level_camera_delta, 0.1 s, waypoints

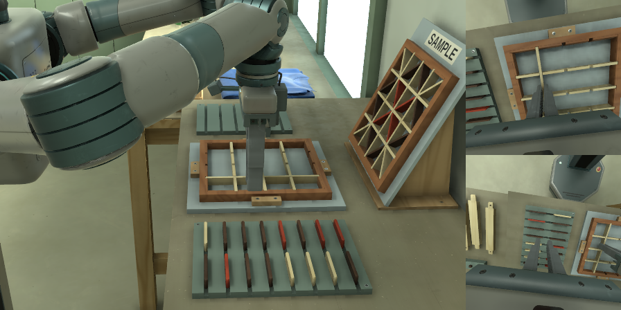R 37 445 840, 0 100 0, -4 0 100, 18. L 49 582 1112, -1 100 0, -5 0 100, 5. Camera 602, 0 43 90, 100 0 0

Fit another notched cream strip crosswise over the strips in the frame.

R501500500500500500500 L501501500500500501509
